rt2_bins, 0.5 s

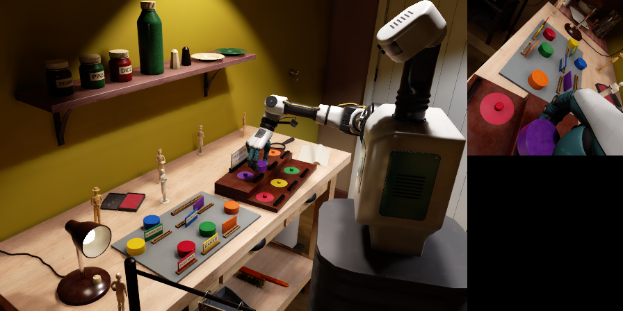R 382 -520 1001, 0 0 -100, 47 89 0, 48, tips 15 15 124, 24 78 125, 6 78 125, -10 43 56, -22 42 51. Base. Camera 180 877 1684, 19 -89 -42, -97 -22 2

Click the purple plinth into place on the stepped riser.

0 128 131 130 128 128 128 167 128 128 128 128 128 128 128 128 128 128 128 128 128 128 128 127 126 130
